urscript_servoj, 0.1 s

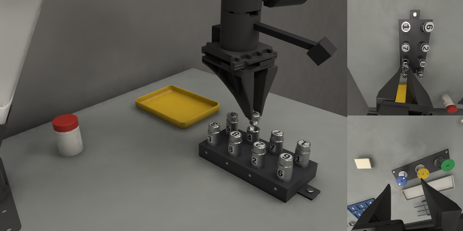R joints 1 29 68 87 92 1, 399 -299 127, -6 -4 -100, -1 100 -4, 75. L joints 14 28 78 74 92 104, 447 164 81, 1 3 -100, -100 0 -1, 17. Camera 104 -183 328, 44 77 -47, 85 -52 -4
servoj([0.0226, 0.4993, 1.1860, 1.5134, 1.6107, 0.0128]) # right
rq_move(0) # right
servoj([0.2469, 0.4956, 1.3595, 1.2868, 1.5991, 1.8176]) # left
rq_move(198) # left

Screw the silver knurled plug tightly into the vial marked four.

servoj([0.2488, 0.4957, 1.3719, 1.2810, 1.5991, 1.8190]) # left
rq_move(205) # left
